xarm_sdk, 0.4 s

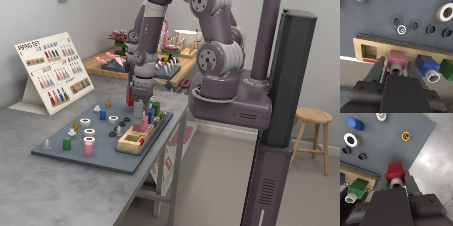R 432 -221 111, 0 0 -100, 57 -82 0, 43. L 315 44 95, -1 0 -100, 0 -100 0, 62. Base. Camera -22 1276 596, 18 -92 -35, -97 -22 10
right.set_servo_cartesian([431.8, -220.6, 111.3, -180.0, 0.0, 34.8])
right.set_gripper_position(388)
left.set_servo_cartesian([315.1, 43.7, 95.1, -179.8, 0.5, -0.3])
left.set_gripper_position(560)
base.move(0.0, 0.0, 0.0)

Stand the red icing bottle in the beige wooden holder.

right.set_servo_cartesian([404.7, -138.8, 165.2, -179.9, 0.4, 27.3])
right.set_gripper_position(353)
left.set_servo_cartesian([317.0, 58.6, 163.4, -179.9, 0.4, -0.3])
